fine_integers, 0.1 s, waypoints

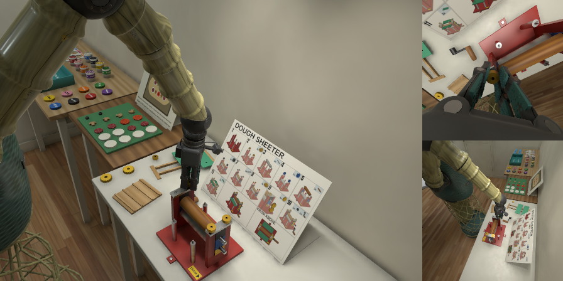R 641 -142 191, -7 1 -100, -56 -83 3, 20. Base. Camera 342 -882 913, 36 73 -58, 91 -42 3
64110,-14184,19057,29919,-9203,-1160,2037,0,0,0

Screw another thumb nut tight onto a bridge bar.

63927,-14104,18875,30745,-5696,-1204,2855,3,4,5
